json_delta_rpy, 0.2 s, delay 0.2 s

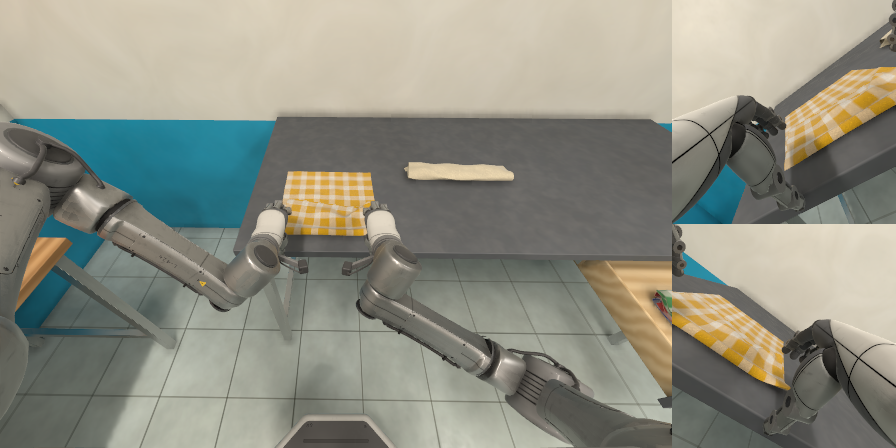R 590 -90 844, 48 0 -88, 88 1 48, 95, tips 10 -5 134, 25 107 135, 7 106 135, -12 107 132. L 593 136 844, 48 1 -88, -88 -1 -48, 95, tips 10 4 134, 25 -107 135, 6 -107 135, -11 -107 132. Base. Head 0 48. Camera 134 1 1389, 67 0 -75, 0 -100 0

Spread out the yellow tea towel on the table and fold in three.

{"right": {"position": {"x": 0.3, "y": 0.7, "z": -14.9}, "rotation": {"roll": -0.2, "pitch": -0.3, "yaw": -0.1}, "grip": 1.00}, "left": {"position": {"x": 0.1, "y": -0.1, "z": -15.5}, "rotation": {"roll": -0.3, "pitch": -0.5, "yaw": 0.0}, "grip": 0.99}}
